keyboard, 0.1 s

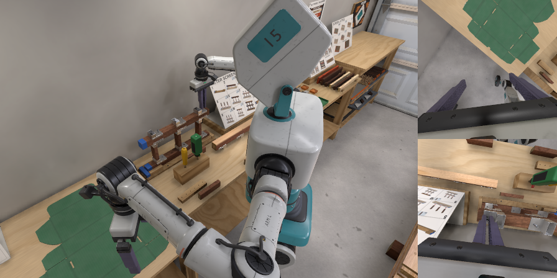R -39 771 1206, 1 100 0, -73 1 -68, 8. L -184 637 339, 0 100 0, -2 0 100, 128. Base. Camera 1020, 0 64 77, 100 1 0

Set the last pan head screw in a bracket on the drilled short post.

R> f1 x8
